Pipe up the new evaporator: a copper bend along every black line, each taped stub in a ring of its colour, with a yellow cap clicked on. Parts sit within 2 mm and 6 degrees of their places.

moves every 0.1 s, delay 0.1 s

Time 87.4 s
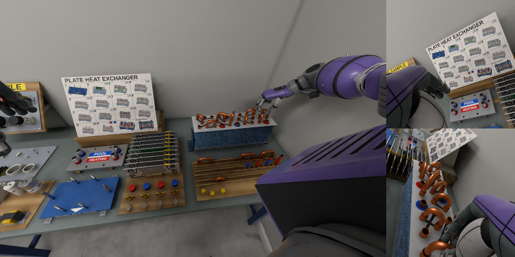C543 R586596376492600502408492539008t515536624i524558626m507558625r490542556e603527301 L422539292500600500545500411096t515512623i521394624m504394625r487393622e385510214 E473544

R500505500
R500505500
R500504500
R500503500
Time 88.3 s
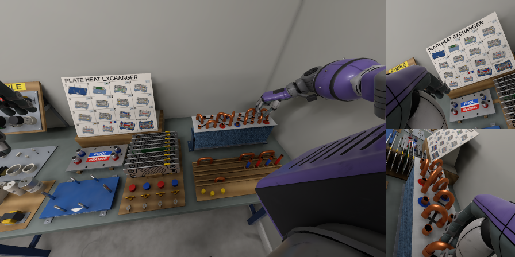C543 R586598376492600502408492539008t515535624i524558626m506559625r490543556e602527302 L422539292500600500545500411096t515512623i521394624m504394625r487393622e385510214 E473544

Rm500501500r500499500
Rt500499500i500502500m500502500
Rt500498500i500502500m500502500
Rt500496500i500504500m500504500
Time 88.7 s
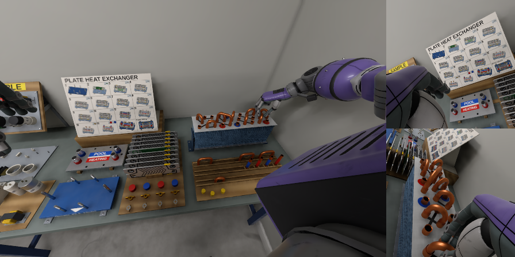C543 R586598376492600502408492539012t515533625i524561626m507561626r490542556e602527302 L422539292500600500545500411096t515512623i521394624m504394625r487393622e385510214 E473544

Rt500493500i500507500m500506500r500499504
Ri500505500r500499505
Rt500497500r500499505
Rr500499506
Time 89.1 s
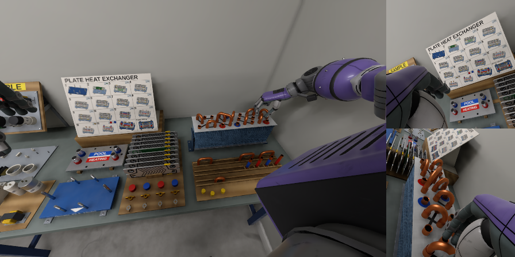C543 R586598376492600502408492539025t515527625i524567626m507567626r490541561e602527302 L422539292500600500545500411096t515512623i521394624m504394625r487393622e385510214 E473544

hold
hold
Rr500500502
hold
R500496494500501500500
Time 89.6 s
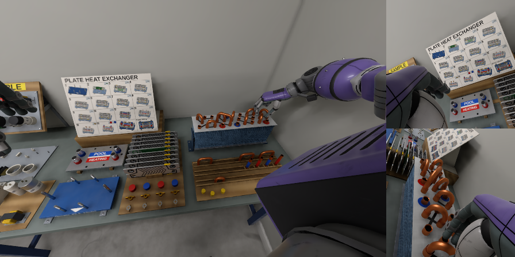C543 R586598376492600502408492539025t515527625i524567626m507567626r490540566e602527302 L422539292500600500545500411096t515512623i521394624m504394625r487393622e385510214 E473544

R499491485500502500500
R499492478500507500500
R497497475500514499500
R495501477500518499500e525536454
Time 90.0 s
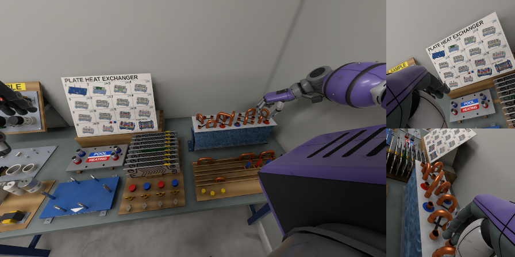C543 R585596368493600503413493549025t515527625i524567626m507567626r490540566e613534287 L422539292500600500545500411096t515512623i521394624m504394625r487393622e385510214 E473544

R496503480500519499500e517527460
R497506480499518499500e512518465
R497508481499518499500e508516471
R496508484499519499500e507508474
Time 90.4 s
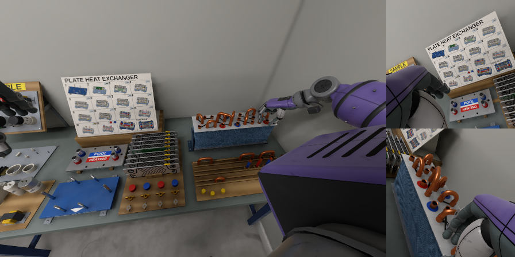C544 R584597360495600504430494571025t515527625i524567626m507567626r490540566e619544271 L422539292500600500545500411096t515512623i521394624m504394625r487393622e385510214 E473544

R496512485499518499500e505506477
R495514486499518500500e502512480
R495513488499518500500e501511484
R495514489499518499500
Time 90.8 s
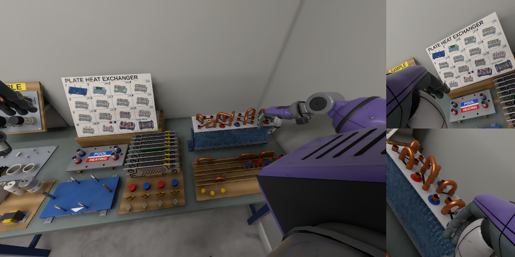C543 R581603354497600504452495588025t515527625i524567626m507567626r490540566e620548262 L422539292500600500545500411096t515512623i521394624m504394625r487393622e385510215 E473544

R495516489499519499500
R496515491499519500500
R496516491499519500500
R496517492499519500500
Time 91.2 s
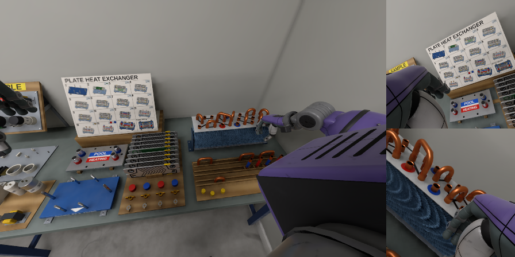C543 R580610349499600503479497598025t515527625i524567626m507567626r490540566e620551259 L422539292500600500545500411096t515512623i521394624m504394625r487393622e385510214 E473544

R497518493499518500500
R498519494499518500500
R498520495499519500500
R498521496499519500500
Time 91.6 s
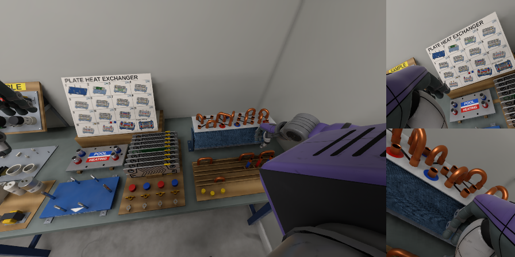C543 R579618346500600501507499600025t515527625i524567626m507567626r490540566e618558259 L422539292500600500545500411096t515512623i521394624m504394625r487393622e385510214 E473544

R498523497499518500500
R499523499500513500500
R500521500500507500500e494510504
R500515499e497504503
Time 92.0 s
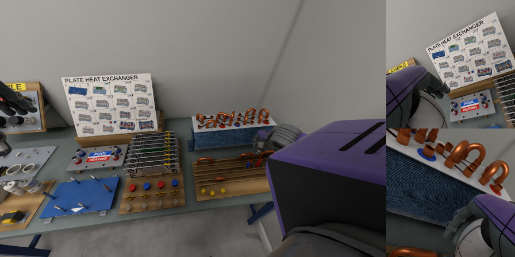C544 R578628346500600501526499596025t515527625i524567626m507567626r490540566e614565261 L422539292500600500545500411096t515512623i521394624m504394625r487393622e385510214 E473544

hold
hold
hold
hold
